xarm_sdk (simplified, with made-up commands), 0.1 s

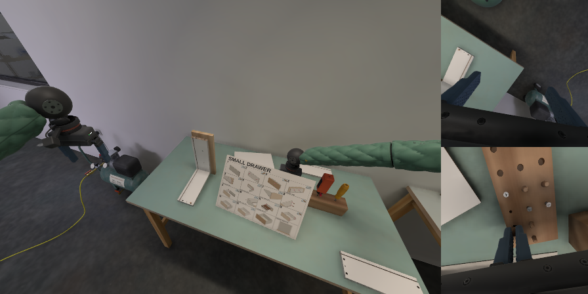R 743 -395 55, 0 0 -100, -36 -93 0, 6. L 562 467 423, 0 0 -100, 1 100 0, 110. Base. Camera 149 1 803, 78 0 -62, 0 -100 0
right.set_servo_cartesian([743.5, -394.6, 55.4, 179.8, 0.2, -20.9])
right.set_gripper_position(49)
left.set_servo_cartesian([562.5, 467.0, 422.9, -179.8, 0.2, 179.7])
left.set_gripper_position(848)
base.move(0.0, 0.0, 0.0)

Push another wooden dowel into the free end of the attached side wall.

right.set_servo_cartesian([742.4, -390.2, 82.2, 179.9, 0.2, -20.9])
right.set_gripper_position(2)
left.set_servo_cartesian([561.9, 466.8, 423.2, -179.8, 0.2, 179.7])
left.set_gripper_position(850)
